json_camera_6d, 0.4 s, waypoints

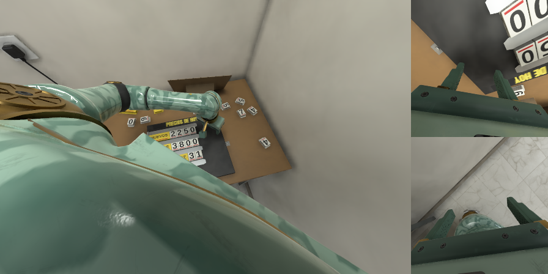R 270 585 660, 32 63 71, -31 78 -55, 110. L 29 -42 658, 9 33 94, -84 -48 25, 63. Base. Head 32 63. Camera 1416, 0 -45 -89
{"right": {"position": [0.270, 0.585, 0.660], "rotation": [0.897, 0.048, -0.440, -0.310, 0.777, -0.547], "gripper": 0.110}, "left": {"position": [0.029, -0.042, 0.658], "rotation": [-0.528, 0.818, -0.230, -0.844, -0.475, 0.248], "gripper": 0.063}, "base": [0.000, 0.000, 0.000], "head": [0.557, 1.099]}

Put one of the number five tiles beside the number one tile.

{"right": {"position": [0.270, 0.585, 0.660], "rotation": [0.897, 0.048, -0.440, -0.310, 0.777, -0.548], "gripper": 0.110}, "left": {"position": [0.089, -0.139, 0.708], "rotation": [0.107, 0.984, -0.142, -0.994, 0.101, -0.049], "gripper": 0.063}, "base": [0.000, 0.000, 0.000], "head": [0.556, 1.099]}
